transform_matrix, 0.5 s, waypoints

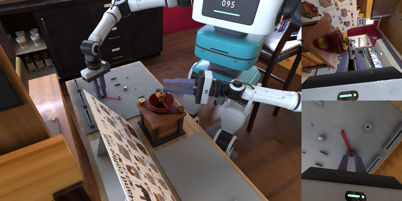R 485 -433 805, 0 0 -100, 100 -7 0, 23. L 417 -81 979, 51 -86 0, 0 0 100, 25. Base. Camera 933 272 1455, -57 -48 -66, -62 78 -3
right matrix: 0.067 0.998 -0.005 0.485 0.998 -0.067 -0.004 -0.433 -0.004 -0.005 -1.000 0.805; gripper: 0.023
left matrix: 0.858 -0.003 0.513 0.417 0.513 0.004 -0.858 -0.081 0.001 1.000 0.005 0.979; gripper: 0.025
base: 0.000 0.000 0.000

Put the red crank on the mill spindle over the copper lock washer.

right matrix: -0.031 1.000 -0.003 0.484 1.000 0.031 -0.005 -0.418 -0.005 -0.004 -1.000 0.833; gripper: 0.000
